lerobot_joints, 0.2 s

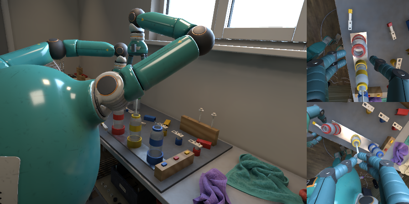R joints 154 91 -103 121 -47 104 -17, 283 -265 369, -2 -6 -100, -25 -97 6, 1, tips 0 -10 145, 12 7 146, -12 9 146. L joints 122 13 -76 70 -71 93 31, 388 -155 230, -1 2 -100, 61 -79 -2, 51, tips 0 34 145, 12 -33 147, -12 -33 146. Torso joints 474. Base. Camera -514 -393 510, 95 6 -31, 9 -99 8
{"right_j1.pos": 154.3, "right_j2.pos": 90.8, "right_j3.pos": -103.4, "right_j4.pos": 120.8, "right_j5.pos": -46.9, "right_j6.pos": 103.7, "right_j7.pos": -16.8, "right_grip.pos": 1, "right_thumb_x.pos": 0.0, "right_thumb_y.pos": -10.1, "right_thumb_z.pos": 145.2, "right_index_x.pos": 11.5, "right_index_y.pos": 7.1, "right_index_z.pos": 145.8, "right_middle_x.pos": -11.5, "right_middle_y.pos": 9.1, "right_middle_z.pos": 146.1, "left_j1.pos": 122.0, "left_j2.pos": 13.0, "left_j3.pos": -75.9, "left_j4.pos": 70.1, "left_j5.pos": -70.5, "left_j6.pos": 92.6, "left_j7.pos": 31.0, "left_grip.pos": 40, "left_thumb_x.pos": 0.0, "left_thumb_y.pos": 34.3, "left_thumb_z.pos": 145.2, "left_index_x.pos": 11.5, "left_index_y.pos": -33.2, "left_index_z.pos": 146.7, "left_middle_x.pos": -11.5, "left_middle_y.pos": -33.4, "left_middle_z.pos": 146.4, "t1.pos": 473.8, "forward.pos": 0.0, "left.pos": 0.0, "turn_left.pos": 0.0}

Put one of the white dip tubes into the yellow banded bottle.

{"right_j1.pos": 153.7, "right_j2.pos": 91.1, "right_j3.pos": -103.5, "right_j4.pos": 121.7, "right_j5.pos": -47.4, "right_j6.pos": 103.0, "right_j7.pos": -16.7, "right_grip.pos": 0, "right_thumb_x.pos": 0.0, "right_thumb_y.pos": 0.1, "right_thumb_z.pos": 140.7, "right_index_x.pos": 11.5, "right_index_y.pos": 2.3, "right_index_z.pos": 143.9, "right_middle_x.pos": -11.5, "right_middle_y.pos": -1.7, "right_middle_z.pos": 141.3, "left_j1.pos": 122.0, "left_j2.pos": 13.0, "left_j3.pos": -75.9, "left_j4.pos": 70.1, "left_j5.pos": -70.5, "left_j6.pos": 92.7, "left_j7.pos": 31.0, "left_grip.pos": 40, "left_thumb_x.pos": 0.0, "left_thumb_y.pos": 34.1, "left_thumb_z.pos": 145.2, "left_index_x.pos": 11.5, "left_index_y.pos": -33.8, "left_index_z.pos": 146.7, "left_middle_x.pos": -11.5, "left_middle_y.pos": -33.7, "left_middle_z.pos": 146.4, "t1.pos": 473.8, "forward.pos": 0.0, "left.pos": 0.0, "turn_left.pos": 0.0}
